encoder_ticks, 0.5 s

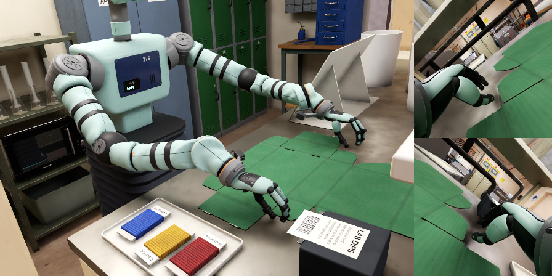R joints 55 18 -19 57 19 -46 50, 745 -167 23, 44 13 -89, 90 -10 43, 22, tips 13 22 105, 18 56 106, 3 57 105. L joints 56 36 -36 57 36 -38 52, 744 252 24, 43 -13 -89, -90 -9 -42, 22, tips 13 -22 105, 18 -57 106, 4 -57 105. Torso joints 281. Base. Camera 1044 -661 456, -65 65 -39, 74 67 -9
2673,2255,1835,2695,2265,1521,2617,22,13,22,105,18,56,106,3,57,105,2691,2452,1639,2700,2454,1618,2643,22,13,-22,105,18,-57,106,4,-57,105,281,0,0,2048

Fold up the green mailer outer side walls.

2677,2248,1830,2658,2249,1557,2613,22,13,22,105,18,56,106,3,57,105,2693,2438,1634,2664,2443,1648,2631,23,13,-21,105,18,-57,106,4,-56,105,281,0,0,2048
